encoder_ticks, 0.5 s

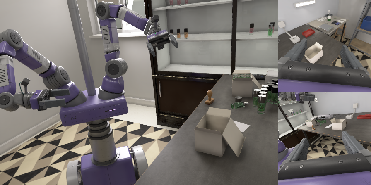R joints 13 24 -6 115 67 82 40, 416 -92 1003, 10 99 -7, 99 -10 -4, 94. L joints 64 -27 19 130 89 44 54, 400 363 1131, 96 -4 -29, -10 -97 -20, 94. Torso joints 107. Camera 1349 64 1331, -92 16 -37, 21 97 -12
2196,2318,1976,3362,2808,2977,2501,94,2777,1742,2260,3524,3060,2547,2662,94,107

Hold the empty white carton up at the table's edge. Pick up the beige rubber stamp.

2191,2305,1976,3360,2808,2979,2517,94,2784,1733,2264,3510,3041,2553,2693,94,56
